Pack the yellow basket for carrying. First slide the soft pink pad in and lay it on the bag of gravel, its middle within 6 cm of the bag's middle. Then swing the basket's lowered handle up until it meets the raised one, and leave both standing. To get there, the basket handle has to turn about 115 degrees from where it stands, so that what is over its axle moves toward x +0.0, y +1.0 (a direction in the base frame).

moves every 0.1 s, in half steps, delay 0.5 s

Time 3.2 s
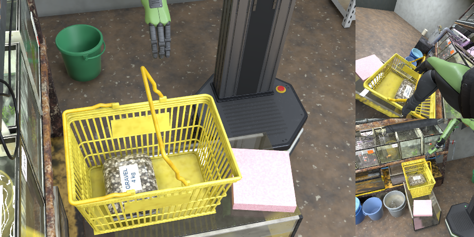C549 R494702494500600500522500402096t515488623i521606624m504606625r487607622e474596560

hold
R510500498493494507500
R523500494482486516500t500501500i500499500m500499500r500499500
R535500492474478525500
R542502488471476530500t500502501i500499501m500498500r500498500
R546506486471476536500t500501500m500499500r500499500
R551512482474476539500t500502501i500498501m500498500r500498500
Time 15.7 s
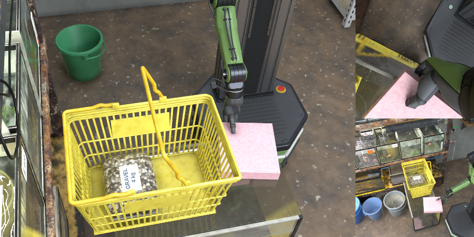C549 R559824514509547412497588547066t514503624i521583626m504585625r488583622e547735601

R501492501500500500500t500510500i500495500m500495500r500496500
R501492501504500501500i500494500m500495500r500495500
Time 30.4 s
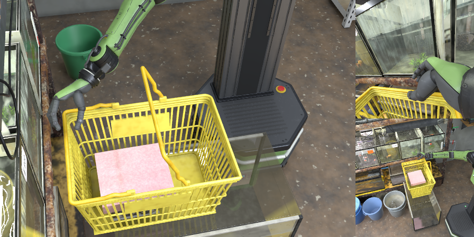C549 R429750456503565424403483482036t515521624i521573626m504572625r488573622e488698555

R496522499501504501500
hold
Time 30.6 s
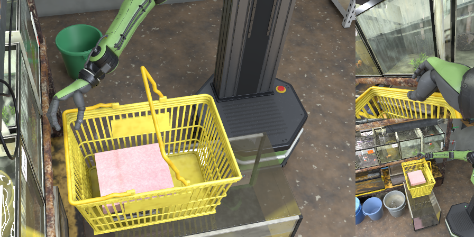C549 R429752456502565424403483483036t515521624i521573626m504572625r488573622e491699552

hold
R500498500
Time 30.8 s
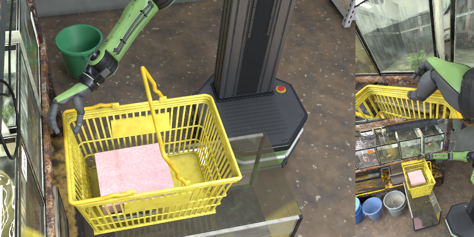C549 R428756455501566425403483484036t515521624i521573626m504572625r488573622e494701547

Rt500504500i500495500m500496500r500495500
Rt500505500i500494500m500495500
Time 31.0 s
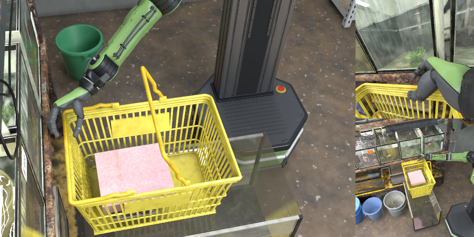C549 R427759455500566425402483486036t515521624i521573626m504572625r488573622e497701542

Rt500505500i500494500m500495500r500494500
Rt500504500i500494500m500495500r500494500
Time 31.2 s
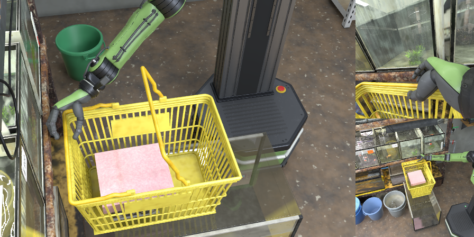C549 R427760455499567425402483486036t515521624i521573626m504572625r488573622e497700541

Rt500504500i500494500m500495500r500494500
Rt500504500i500494500m500495500r500494500
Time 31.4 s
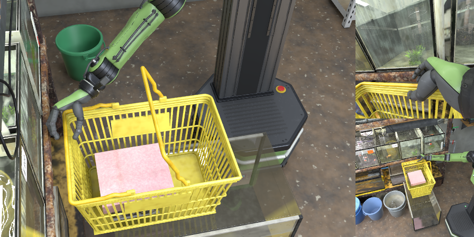C549 R427760455499567425402483486036t515521624i521572626m504572625r488573622e497700541

Rt500504500i500494500m500495500r500494500
Rt500504500i500494500m500495500r500494500
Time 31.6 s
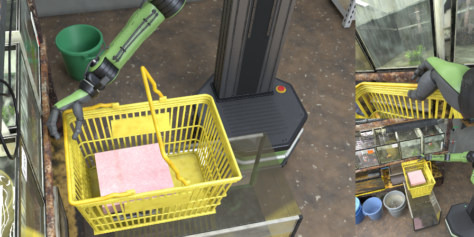C549 R427760455499567425402483486028t515525624i521568626m504568625r488569622e497700541

Rt499505500i500494500m500495500r500494500
Rt499505500i500493500m500494500r500494500
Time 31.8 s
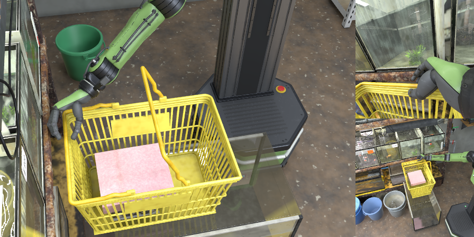C549 R427760455499567425402483486023t515527624i521564626m504566625r488565622e497700541

Rt500505500i500498500m500500499r500494500
Rt500502500i500497499m500498499
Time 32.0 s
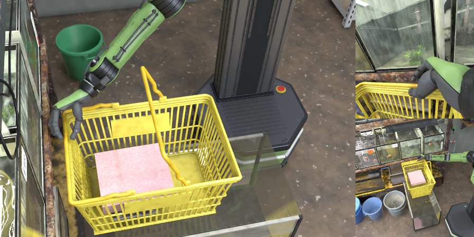C549 R427760455499567425402483486017t515530625i521561626m504562625r488561622e497700541

Rt501506498i499494497m500496498r500498499
Rt501512496i499493497m500494498r501496498
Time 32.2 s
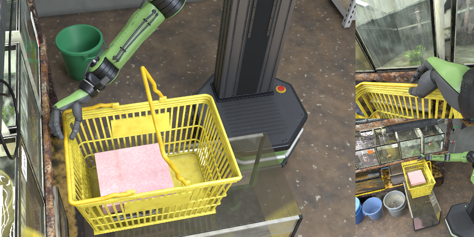C549 R427760455499567425402483486011t516532625i521557626m504560626r487558622e497700541

R503502500t502516494i499492496
hold
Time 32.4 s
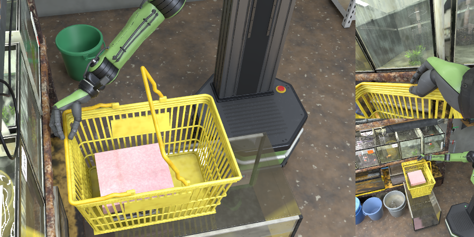C549 R427760455499567425402483486007t515534625i521555627m504558626r487554622e497700541

Rt501515495m501495498
Rt501514495i500494497
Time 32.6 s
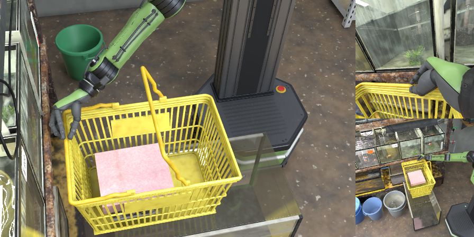C549 R427760455499567425402483486005t515535625i521552626m504558626r487553623e497700541

Ri500494497
R503502500
R501496501499500499500
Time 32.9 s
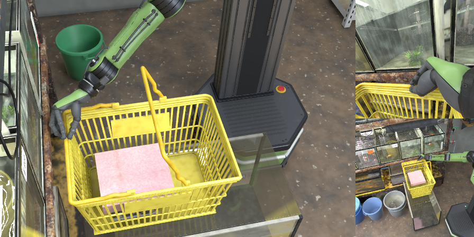C549 R427760455499566425402483486003t515536624i521551626m504557626r488553622e497700541

R501486501494498497500i499497498
R501472501490496496500t501513496m500492497r500495498
R503456503489494495500t501514496i499495498
R509444505491494495500
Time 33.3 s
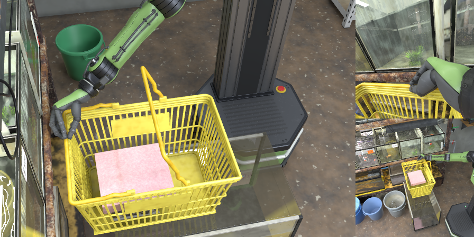C549 R427759455499566425402483486002t515536624i521549625m504557626r488553622e497700541

R516436504496496496500t502515495i500495498r500499500
R526430505503498500500i500495498m501491497
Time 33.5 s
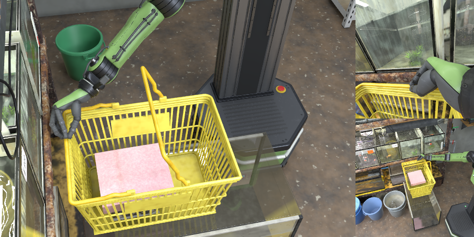C549 R427759455500565424402484486000t515537624i521547624m504558626r487553623e496701543

R535426506510500504500t502515495i500494498
R551424507514502511500r501497499
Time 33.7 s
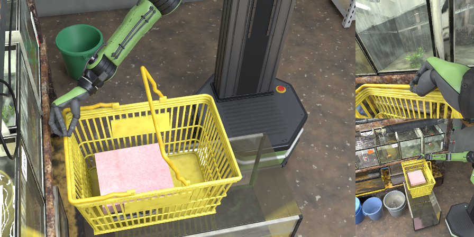C549 R427754455503562422402485484000t515537624i520546624m504557626r487550621e493700548

R564428509517506519500
R575436511519510526500i498493497
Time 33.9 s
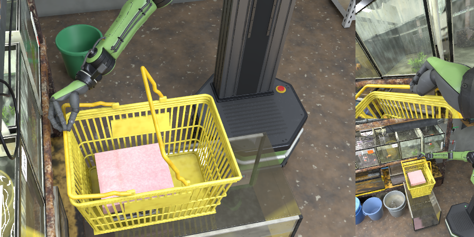C549 R428748456505561421402486483000t514538624i521546624m504557626r487550622e488697555

R584446514516510532500r501495498
R589460517511510529500r501493497
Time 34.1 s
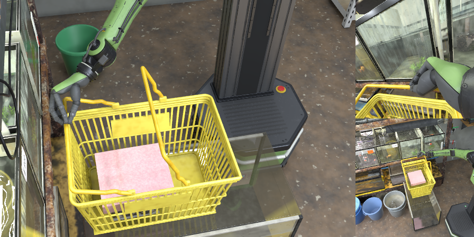C549 R431740457504563423403485483000t514538624i521546624m504557627r487551622e481689561

R591472518505508521500
R587484519499504507500r502490496
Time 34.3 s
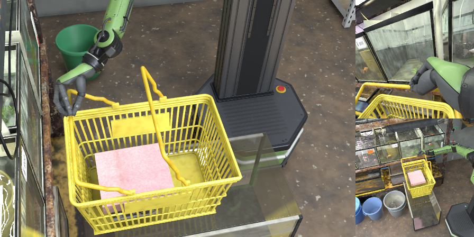C549 R436732458498568427403480484000t514539624i522547625m505557627r487553623e476677563

R581496520494502497500
R573506520490502485500
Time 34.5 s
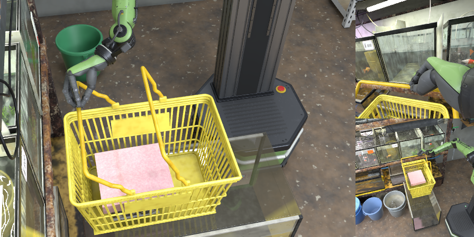C549 R444725459487571431406469487000t514539624i521548625m505558627r487554624e474664559

R563514516488504478500r502492497
R548518513487504473500
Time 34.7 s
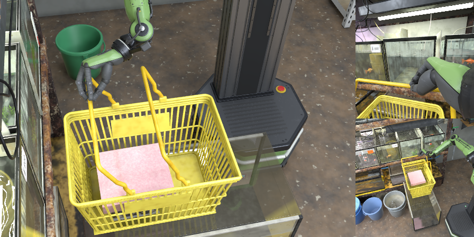C549 R453721461478570432409461489000t514539624i521548625m505558627r486555624e475658556

R537518511488502475500
R526518505493502482500i499493497r501496498
